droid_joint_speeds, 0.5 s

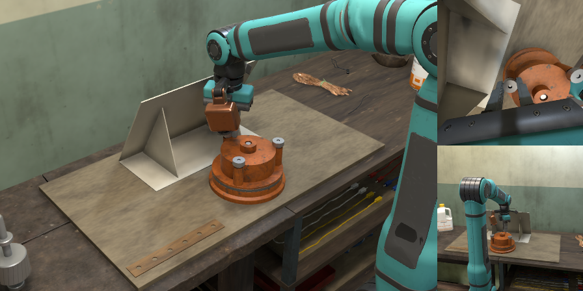R joints 0 -5 119 0 66 -124, 572 1 123, 0 0 -100, -83 -55 0, 27. Camera -311 791 841, 64 -55 -54, -65 -76 0

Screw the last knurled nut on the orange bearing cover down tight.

[-0.01, 0.00, 0.00, 0.00, 0.00, 1.39, 0.83]
